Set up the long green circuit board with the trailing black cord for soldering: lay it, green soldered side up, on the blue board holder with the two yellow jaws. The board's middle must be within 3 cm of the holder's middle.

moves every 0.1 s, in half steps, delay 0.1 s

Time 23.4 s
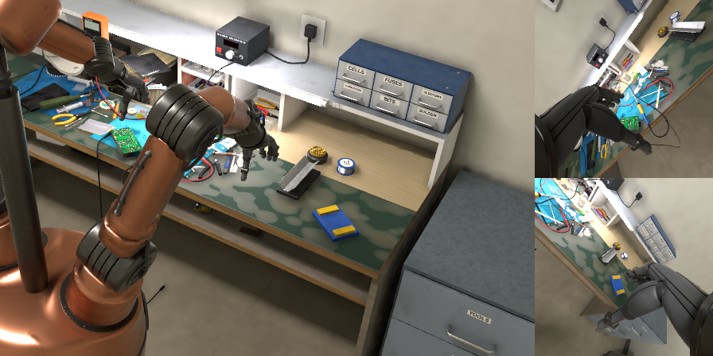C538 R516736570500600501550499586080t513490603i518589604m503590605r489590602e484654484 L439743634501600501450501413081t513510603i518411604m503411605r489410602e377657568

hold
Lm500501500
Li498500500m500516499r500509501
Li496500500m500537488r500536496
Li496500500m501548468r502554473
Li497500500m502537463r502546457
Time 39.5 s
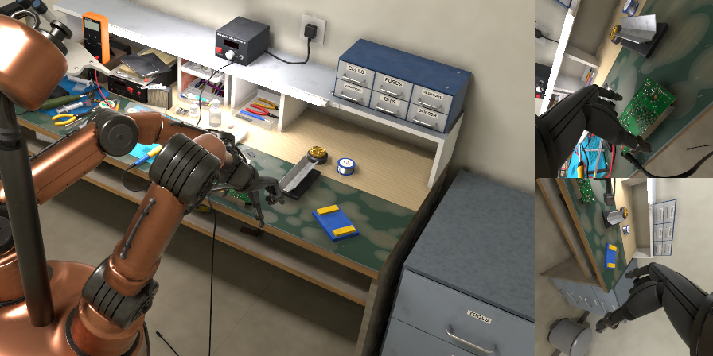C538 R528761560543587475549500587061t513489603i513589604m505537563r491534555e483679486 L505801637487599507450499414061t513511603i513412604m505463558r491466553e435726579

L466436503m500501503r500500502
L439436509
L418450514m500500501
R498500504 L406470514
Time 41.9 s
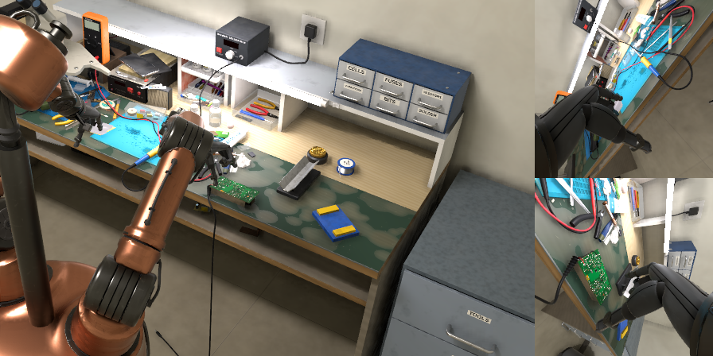C538 R499787628543587475550500587061t513489603i513589604m505537563r491534555e479711550 L404778651487599508450500413059t513509604i513412604m505463562r491466555e368686573

R506510513t500505501i500496501
R513522527t500507502i500493502m500500499
R520540537500502500500t500504501i500497501m500500499
R518552538502502499500m500499500
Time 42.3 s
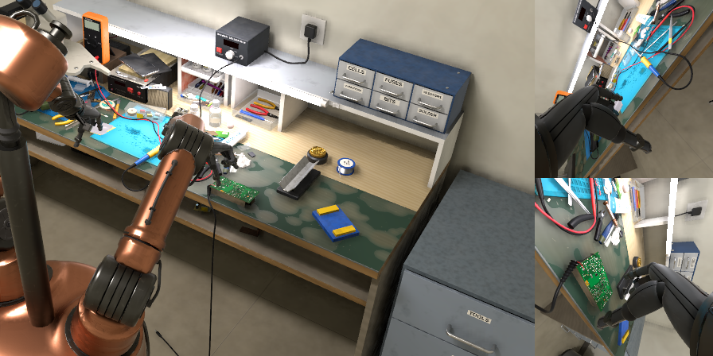C538 R501790632543587475550500587054t513494604i513584605m505537562r491534555e478714552 L404778651486599508450500413059t513509604i513412604m505463562r491466555e368686573

R512554528m500500501
R507548514
R503538505
R501530502
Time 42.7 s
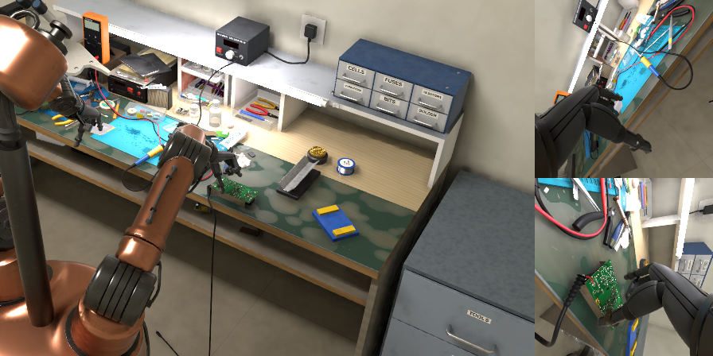C538 R503802638543586475551500586054t513494605i513585605m505537563r491534555e477726558 L404778651486599508450500413059t513509604i513412604m505463562r491466555e368686573

R500522500
R500514500
R500506500
hold
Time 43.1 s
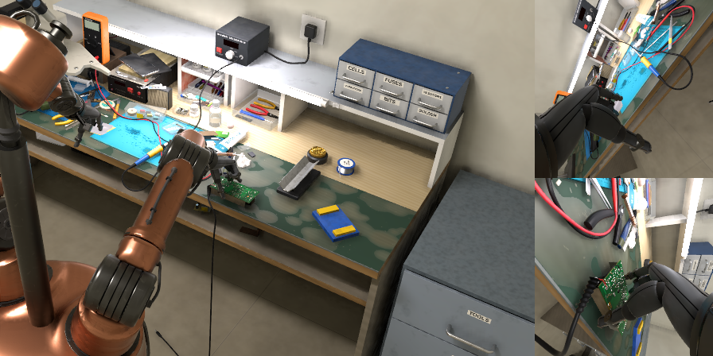C538 R503806638543587475550500586054t513494605i513585605m505537563r491534555e477729559 L404778651486599508450500413059t513509604i513412604m505463562r491466555e368686573

hold
R499500498t500505500i500495500
hold
Ri500495500
Rt500504500i500496500
Rt500504500i500495500
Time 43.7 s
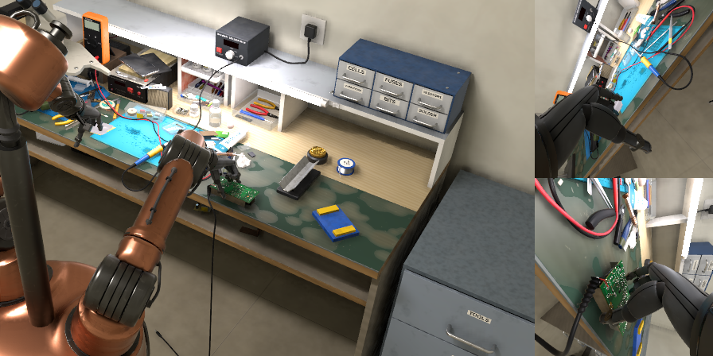C538 R503806638543587475550499586046t513499605i513579605m505537563r491534555e477729560 L404778651486599508450500413059t513509604i513412604m505463562r491466555e368686573

Rt500505500i500495500
Rt500504500i500495500
Rt500499500i500495500
Ri500495500
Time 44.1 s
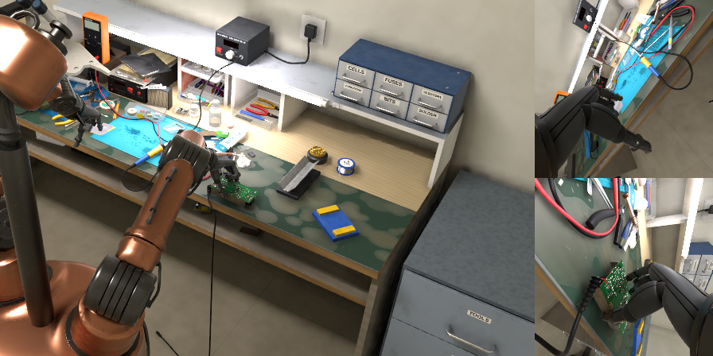C538 R503806638543587475550499586039t513503605i513573605m505537563r491534555e477729559 L404778651486599508450500413059t513509604i513412604m505463562r491466555e368686573

Ri499495500
Rt500506500i500494500m500500499
Rt501519499i501483498m500500497r500500498
Rt502531496i503473494
Rt502533495i503470493m500500497r500500497
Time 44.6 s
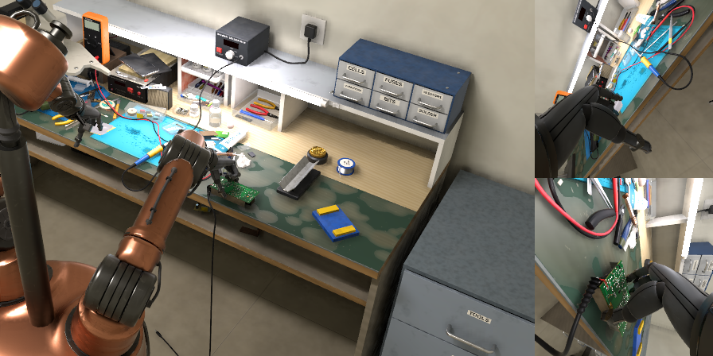C538 R503806638543587475550500586037t513503605i513570605m505537562r491534555e477729559 L404778651486599508450500413059t513509604i513412604m505463562r491466555e368686573

Rt502534494i503468491m500500497
R500498500r500500498
Rm500500497r500500498
R500496500r500500498
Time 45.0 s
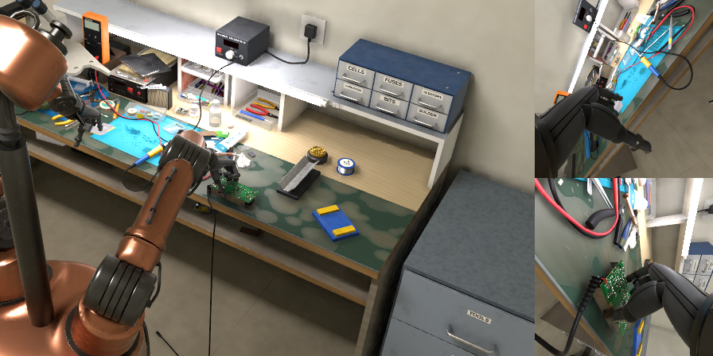C538 R503806638543587475550499586035t513505605i513569605m505537558r491534552e477729560 L404778651486599508450500413059t513509604i513412604m505463562r491466555e368686573

hold
Rt501533494m500500498r500500498
hold
hold
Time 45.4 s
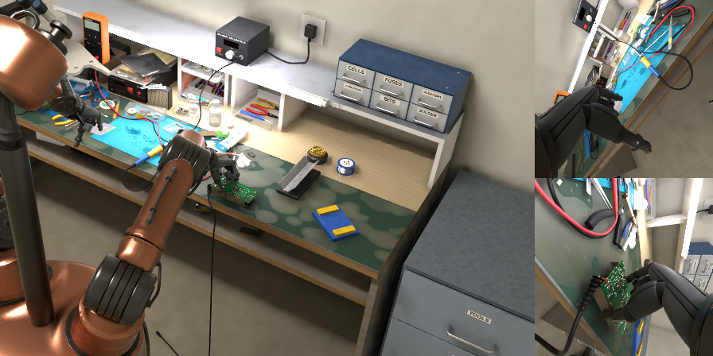C538 R503806638543587475550499586035t513505605i512569605m505537556r491534550e477729559 L404778651486599508450500413059t513509604i513412604m505463562r491466555e368686573

R500488500m500500498r500501498
R502476499e508490494
R501460497
R506446494
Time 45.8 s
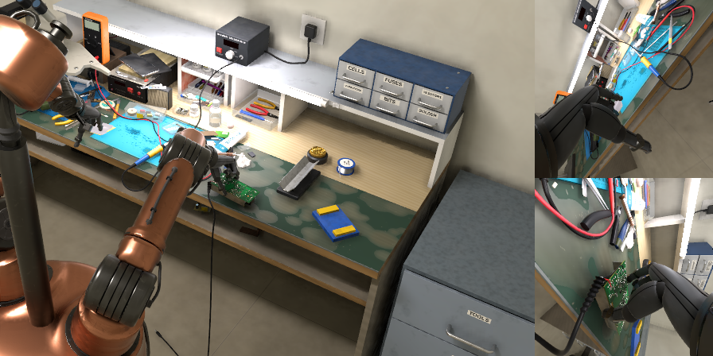C538 R503804638543587475550499586035t513505605i512569605m505537554r491535548e477728559 L404778651486599508450500413059t513509604i513412604m505463562r491466555e368686573

R519436478500488500500m500501499r500501499
R539434457498476501500
R555452442498470501500 L499498498
R559474437500466500500
